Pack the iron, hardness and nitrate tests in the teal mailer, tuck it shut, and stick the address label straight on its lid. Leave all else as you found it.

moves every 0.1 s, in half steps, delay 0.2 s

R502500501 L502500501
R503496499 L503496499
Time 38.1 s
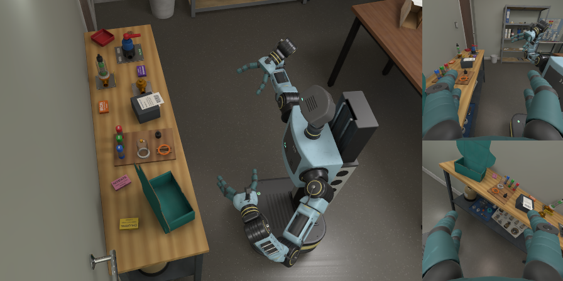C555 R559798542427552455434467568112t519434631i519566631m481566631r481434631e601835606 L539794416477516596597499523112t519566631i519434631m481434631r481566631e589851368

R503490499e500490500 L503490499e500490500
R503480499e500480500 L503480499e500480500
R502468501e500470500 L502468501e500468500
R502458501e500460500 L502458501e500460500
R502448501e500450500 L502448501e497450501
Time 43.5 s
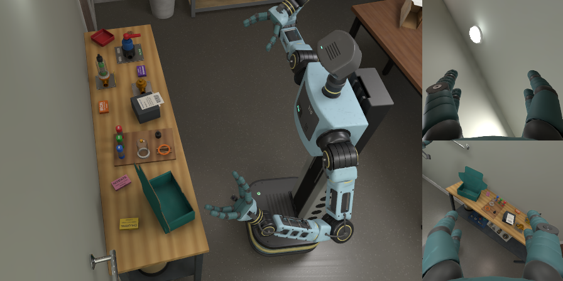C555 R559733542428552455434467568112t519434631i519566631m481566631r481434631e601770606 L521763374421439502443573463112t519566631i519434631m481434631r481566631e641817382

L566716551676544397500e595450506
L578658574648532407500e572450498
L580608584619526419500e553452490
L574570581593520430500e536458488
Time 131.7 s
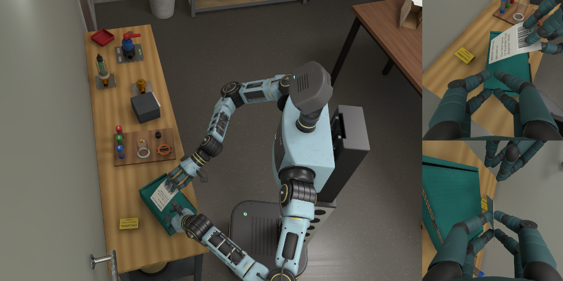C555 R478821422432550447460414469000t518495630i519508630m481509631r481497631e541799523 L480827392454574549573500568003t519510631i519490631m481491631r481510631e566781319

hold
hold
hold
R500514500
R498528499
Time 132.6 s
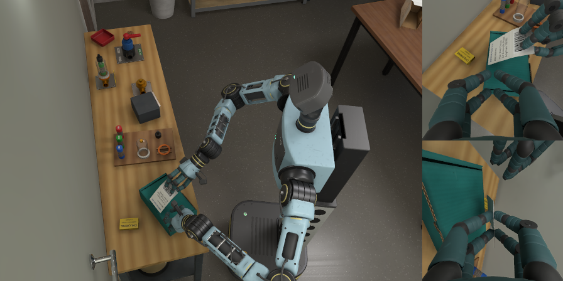C555 R477827422431550448460414469000t518495630i519508630m481509631r481497631e542802522 L480827392454574549573500568003t519510631i519490631m481491631r481510631e566781319

R510524510501500498500 L489504517
R512524511 L474510531
R512524511502500496500 L460516549
R512524511504500493500 L452520556
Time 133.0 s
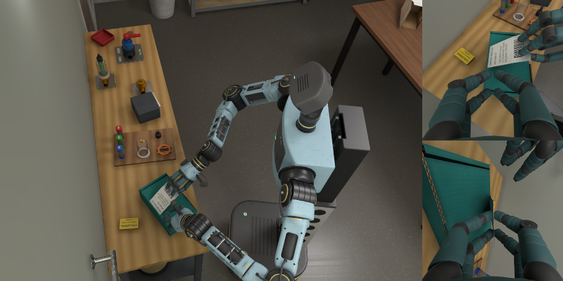C555 R479831423432551448460414469000t518495630i519508630m481509631r481497631e544804523 L478828394454574549573499568003t519510631i519490631m481491631r481510631e564786321

R513524509507500492500 L449522561
R511524508507500490500e493490501 L450522559
R510524507508500489500 L457526554
R508522507509500487500 L465528547
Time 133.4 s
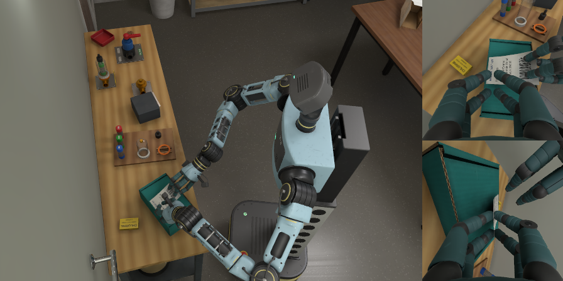C555 R480836424434556450456417466000t518495630i519508630m481509631r481497631e545804523 L469832405455574549573499568003t519510631i519490631m481491631r481510631e555798331

L476530532
R504506502505500496500 L486530522
L494524511
R500500500 L500518504
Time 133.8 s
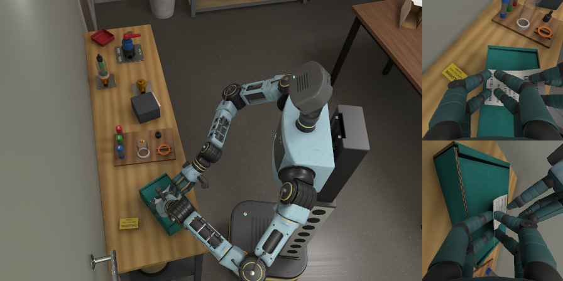C555 R481839425437561452451421463000t518495630i519508630m481509631r481497631e543802523 L464837411455574549573499568003t519510631i519490631m481491631r481510631e550803339

R498498499i500493497 L502510501
hold
hold
R498500499 Lr500501500
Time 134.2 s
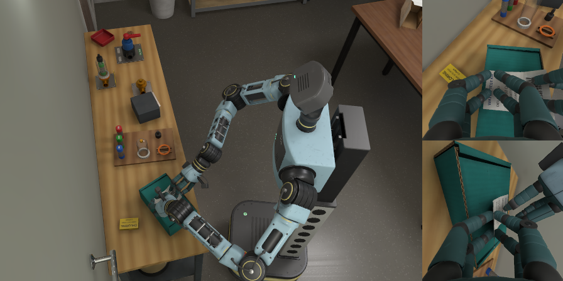C555 R481839425437562452451421462000t518495630i519508630m481509631r481497631e543802522 L464839412454574549573500568003t519510631i519490631m481490631r481509631e550804339

Lm500500501
hold
hold
hold
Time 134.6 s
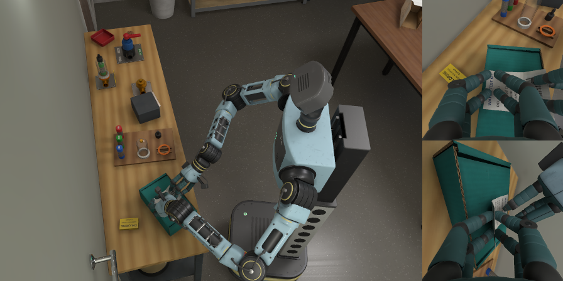C555 R481839425437562452451421462000t518495630i519508630m481509631r481497631e543802522 L464839412454574549573500568003t519510631i519490631m481491631r481510631e550804339

hold
R498500499
Lm500499501
hold
hold
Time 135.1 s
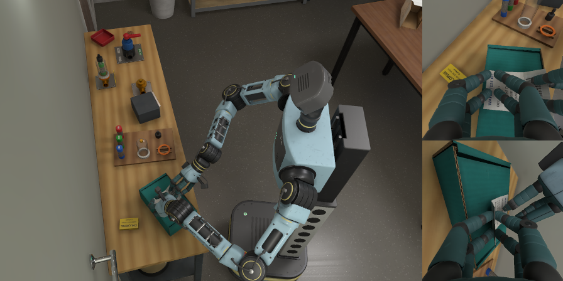C555 R481839424437562452451421462000t518495630i519508630m481509631r481497631e543802522 L464839412454574549573500568003t519510631i519490631m481491631r481510631e550804339

R499496497t500502500i500495498m500492497r500506498 L502510501m500498501
R496494495500498500500t500501500i500498499m500497499r500502499
R496492495500492500500t500499500i500501500m500501500r500499500 Lr500500501
R496494495500484500500t500497500i500503500m500503500r500497500
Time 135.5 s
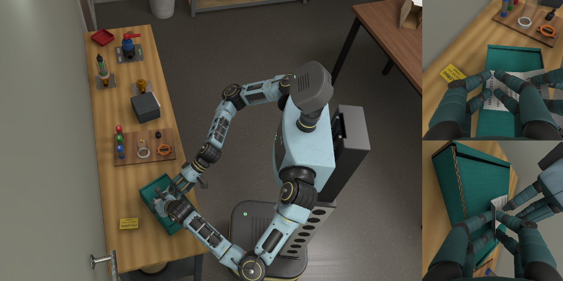C555 R480839424438562452451421462000t518495630i519509630m481509631r481496631e542802521 L464839412454574549573500568003t519510631i519490631m481491631r481510631e550804339

R496494498500478500500t500494500i500505500m500505500r500495500
R498494499500474500500t500488500i500510500m500510499r500485500 Lm500498502
R501494498500474500500t500487501i500506501m500506500r500483500
R504494500500476500500t501488501r500484500
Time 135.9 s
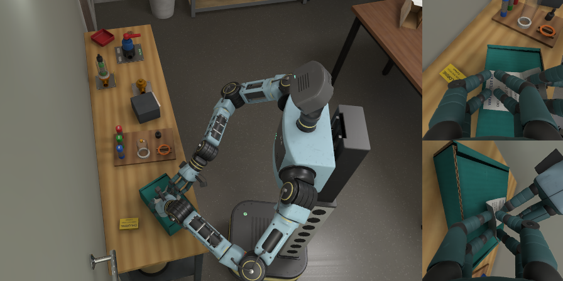C555 R480838424443562446456421457009t518489630i519514630m481514631r481491630e541798523 L464839412454574549573500568003t519510631i519490631m481491631r481509631e550804339

R509496505500482500500t501492500r500487500
R511498506r500490501
R515498510498494499500t500503499i500497499m500496499r500500501
R517498514t500508498i500492497m500491497r500510499 Lm500497501
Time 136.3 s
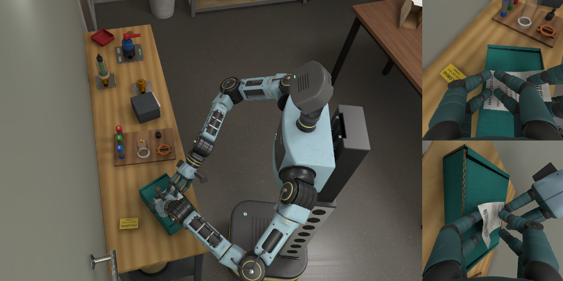C555 R480837424450562439462421452025t518477631i519517631m481518631r481477629e540795526 L464839412454574549573500568003t519510631i519490631m481491631r481510631e550804339

R521496516499502497500t500508498i500490496m500490496r500514497 Lm500496501
R521494516501508498500i500493497m500493497 Lm500494502r500499500
R518496517501512498500t500504499i500495499m500496499r500507499 L500510500m500494502
R517496516500514500500t500502500i500499501m500499501r500502500
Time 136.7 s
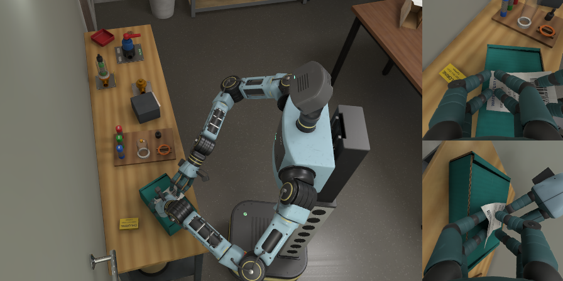C555 R483837425450562439461421453008t518485629i519509628m481509628r481486629e541796528 L464839412454574549573499568003t519510631i519490631m481492631r481510632e550804339

R512496511500512500500i500502502m500502502r500499501
R507496508 Lr500498499
Rr500499500 Lm500496501
Rt501500501i500502501m500502501
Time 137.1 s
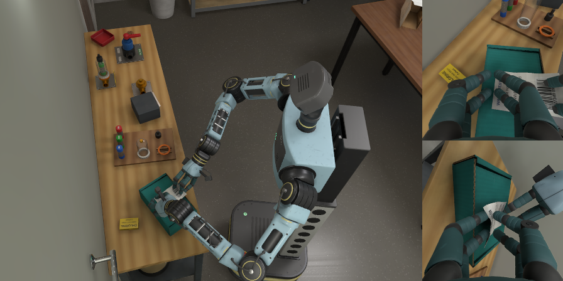C555 R485837427446562443458421455007t518486630i519509629m481509629r481486630e543798529 L464839412455574550573499568003t519510631i519490631m481490631r481511631e550804339

Rt500496502i500508502m500508502r500496501
R500500504r500495501 Lr500497500
R497502501500506500500
R494504499500514500500r500497500 Lr500497500
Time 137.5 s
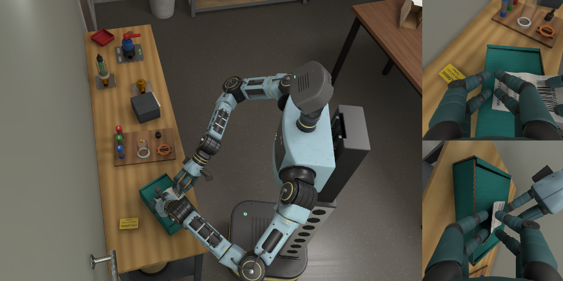C555 R485836427446562443458421455015t518484631i519515631m481515631r481483631e543798529 L464839412454574549573499568003t519510631i519490631m481490631r481511631e550804339

R495506497500526500500 Lm500496502
R499504497502536501500i500501500m500501500e506530467
R504502502502544501500
R507498504500542500500r500501500
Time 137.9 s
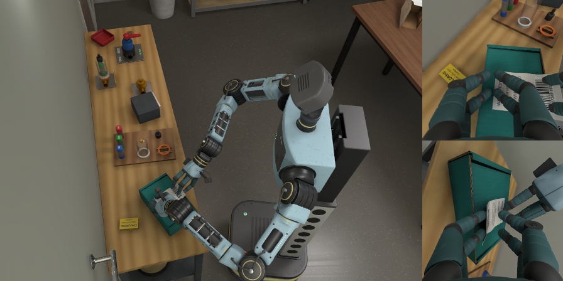C555 R484837427439562450452421461019t518483632i519517631m481517631r481480631e544802526 L464839412454574549573500568003t519510631i519490631m481491631r481508631e550804339

R509498509499520502500r500501499
R511498513499494502500r500501499 Lr500499500
R508498511500472500500 Lm500495503
R507498508500460500500r500501500 Lr500500501
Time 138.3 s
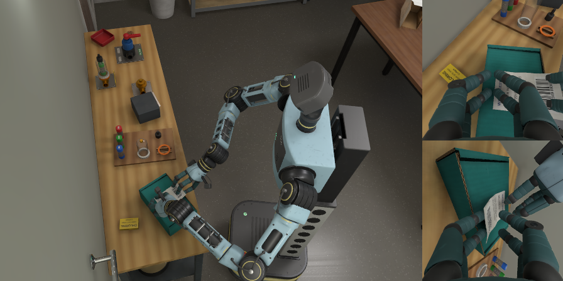C555 R485837428433561458448421467019t518483632i519518631m481518631r481481631e545805523 L464839412454574549573500568003t519510631i519490631m481491631r481508631e550804339

R507498504500454500500 Lr500501500
R506496506500456500500
R504496505500470500500 Lm500494502
hold
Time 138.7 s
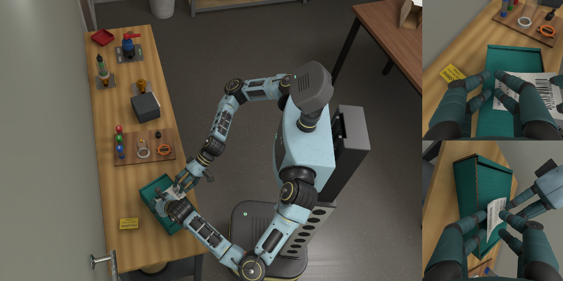C555 R487837429445562444457421456019t518483632i519518631m481518631r481482631e545799530 L464839412454574549573500568003t519510631i519490631m481491631r481509631e550804339

hold
R500500500
hold
Lm500493503
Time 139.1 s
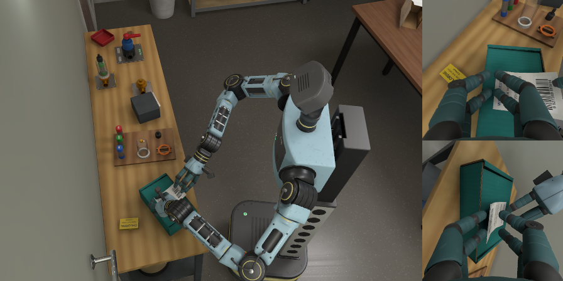C555 R487837429448562441460421453019t518483632i519518631m481518631r481482631e544797532 L464839412454574549573500568003t519510631i519490631m481491631r481509631e550804339

R498500499500508500500 Lr500501501
R495500497500518500500e501514485
R494502494500526500500
R494502494500528500500 Lm500493503
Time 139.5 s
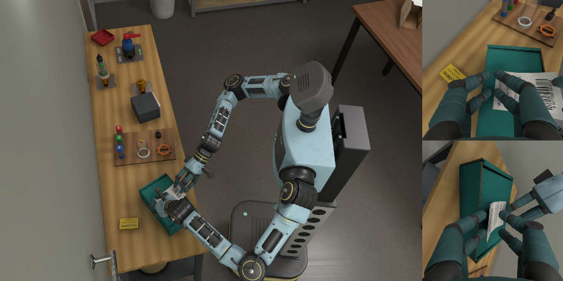C555 R487837429446562443458421455019t518483632i519518631m481518631r481482631e544798531 L464839412454574549573500568003t519510631i519490631m481491631r481509631e550804339

R495502493500524500500 Lm500492503r500502501
R495502493500518500500
R492500493
R492500493
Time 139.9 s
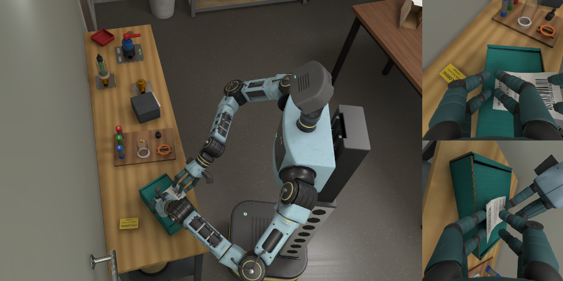C555 R485837428438562451452421461019t518483632i519518631m481518631r481482631e545802526 L464839412454574549573500568003t519510631i519490631m481491631r481509631e550804339

R492500493
Lr500503500
R496500498
Lr500503501
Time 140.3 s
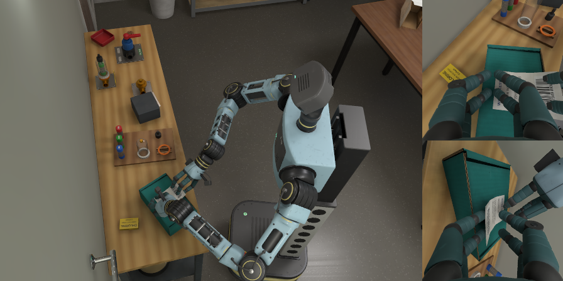C555 R484837427437562452451421462019t518483632i519518631m481518631r481482631e544802525 L464839412454574549573500568003t519510631i519490631m481491631r481509631e550804339

R500500500 Lm500491503
hold
hold
R502502501t500506500i500495500m500494500r500505500
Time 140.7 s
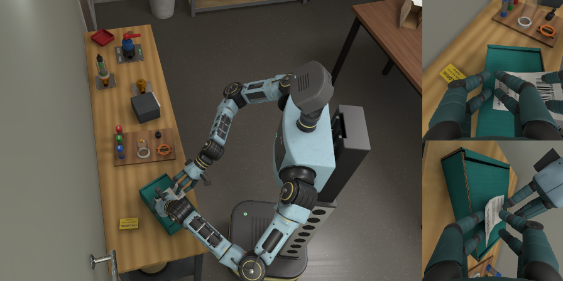C555 R484837427437562452451421462019t518483632i519518631m481518631r481482631e544802525 L464839412454574549573500568003t519510631i519490631m481491631r481510631e550804339

R504502502 L503508499m500491503
R504504502t500506500i500495500r500505500 L508496493500498500500
R503504504t500506500i500495500m500494500r500505500 L520484484500494500500
R505504503t500506500i500495500m500494500r500505500 L541482465500486500500r500499500
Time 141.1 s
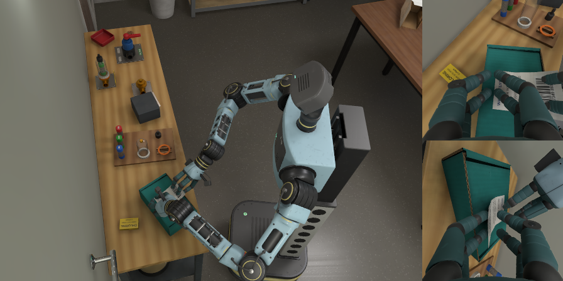C555 R484837427437562452451421462009t518488632i519514631m481513631r481486631e544803525 L464839412454574549573500569003t519510631i519490631m481490631r481511631e550804339

R507502504t500506500i500495500m500494500r500505500 L563484455500480500500m500499500
Ri500495500m500494500r500505500 L573494453500476500500m500505498
R506500506i500495500r500505500 L568502457500478500500m500507497e557460449
Rt501503498i500497498m500497498r500502499 L547514471500484500500m500506498
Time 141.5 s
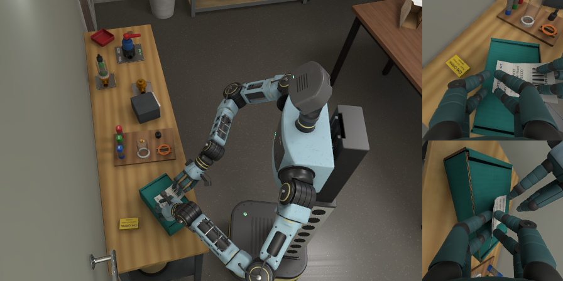C555 R484838427437562452451421462000t518494632i519509632m481507632r481491631e545803525 L472836404449574544565500576003t519510631i519490631m481485633r481510632e559799331

R503502504t501507496i500493496m500492495r500507496 L527522483
Rt500508496i500490495m500489494r500509495 L514520494
hold
hold
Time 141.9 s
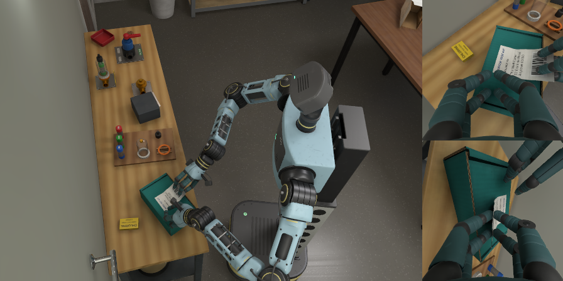C555 R485839427437562452451421462000t519495631i519508631m481506631r481493631e545803526 L478839400446574540560500580003t519510631i519490631m481490631r481510631e565796326

L504506500499500497500
hold
Lr500500499
hold
R502496501
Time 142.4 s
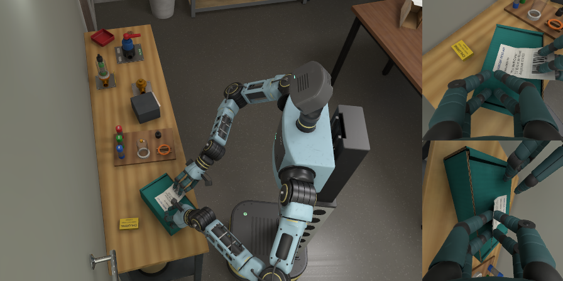C555 R485839427438562452451421462000t519495631i519508631m481506631r481493630e545803526 L478839400446574540560500580003t519510631i519490631m481491631r481510631e565795326

R498482499496500503500 Lm500500501
R493468496495498504500 L504502500
R492456493494498506500 L506488497501502498500
R490450493493498508500e488482501 L509470491501506498500
R490448490493498510500 L509456482500518500500
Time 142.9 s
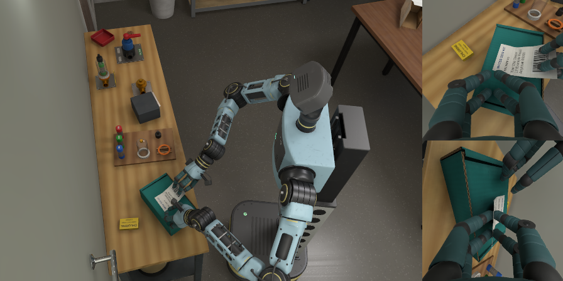C555 R484835427437560451453420463000t518496631i519508631m481506631r481493630e544802526 L479839400446574540560500580003t519510631i519490631m481491631r481510631e565795326

R490446490493498510500 L511454479500528500500
R488444489493500510500 L510460478500536500500
R486448488493500510500 L507464479500538500500
R482468483493500508500 L506470480500536500500
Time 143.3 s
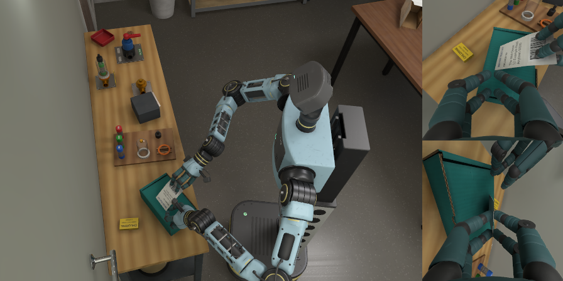C555 R481826425434555448457416466000t518496631i519508631m481506631r481493630e543799526 L480833397451574546569500573003t519510631i519490631m481491632r481510631e565786321

R478490481 L506474485500530500500
R483500486 L505482491500520500500
R491502495
hold
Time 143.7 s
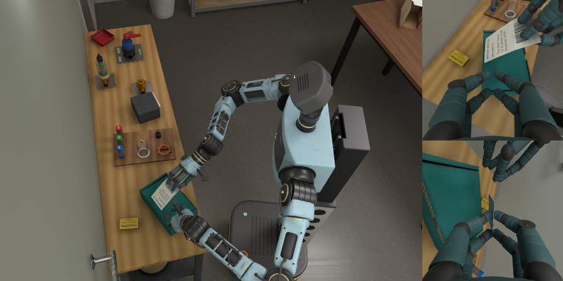C555 R478821422432550446461414468000t518496631i519508631m481506631r481493630e541799523 L481827393462574555582500557003t519510631i519490631m481491632r481510631e565782320

L504500502
hold
L502500501
hold
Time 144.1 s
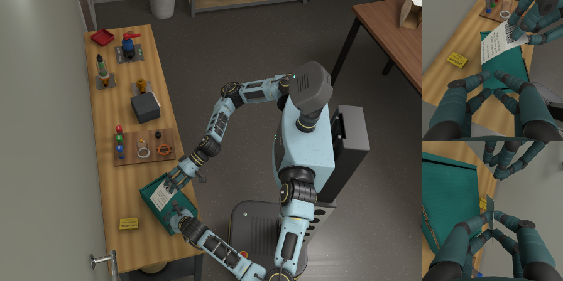C555 R477821421432550446461414469000t518496631i519508631m481506631r481493630e541799522 L481827393463574556583500555003t519510631i519490631m481491632r481510631e565782320

hold
R504498502
hold
hold
R504500502
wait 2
R504514500500498500500
R505528496500496500500
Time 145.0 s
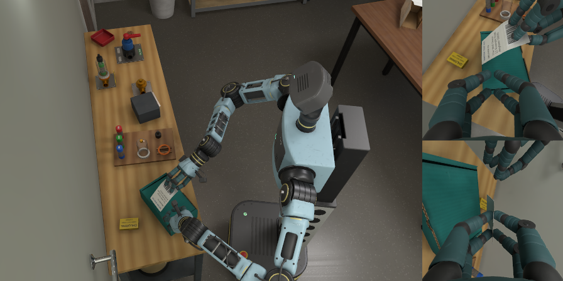C555 R477822421432550446461414469000t518496631i519508631m481506631r481493630e541799523 L481827393463574556583500555003t519510631i519490631m481491632r481510631e565782320

R506536494500494500500
R506534497t500506498i501490495m501490496r501507497
R506530501
R509526505 L500500504
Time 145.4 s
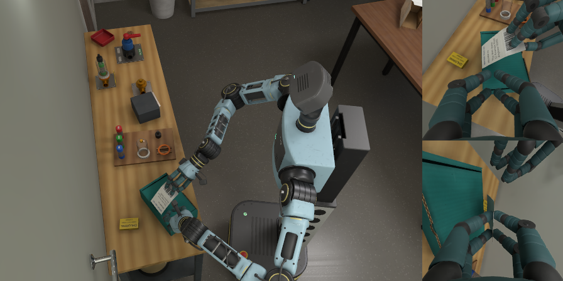C555 R478827420434550445462414467000t518496631i519508631m481506631r481493630e542801522 L481827393463574556583500555003t519510631i519490631m481491632r481510631e565782320

R511524508501500498500 L491504518
R512524511 L477510533
R512522511502500496500e501498507 L464516551m500500499
R512524511505500496500e497496505 L456520560
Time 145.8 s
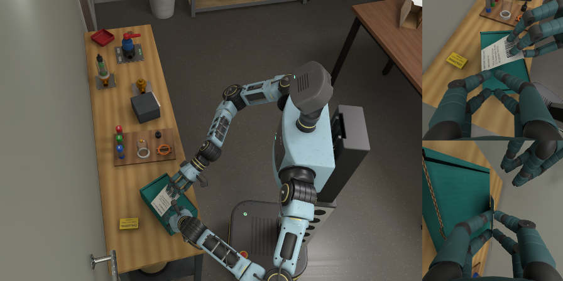C555 R479832421434551445461414467000t518496631i519508631m481505631r481493630e544803523 L479828395463574556583500555003t519510631i519490631m481491632r481510631e563786322

R510524510507500492500e496494503 L454520564
R510524510507500490500 L455522562
R510522507510500490500 L461524556
R508520507511500488500 L466530545
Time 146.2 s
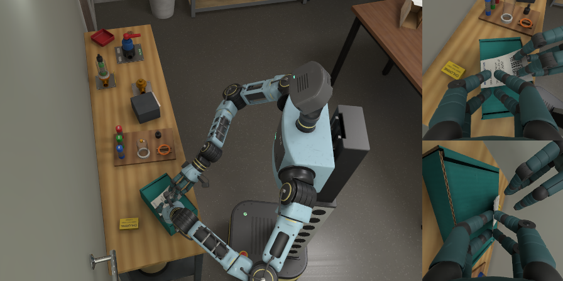C555 R481836423436555446458417464000t518496631i519508631m481505631r481493630e544803523 L471832406464575556584499555003t519510631i519490631m481491631r481510631e554797331

R507514504 L477530533
L487530520
R503500499 L494524511
R501498498 L500518504
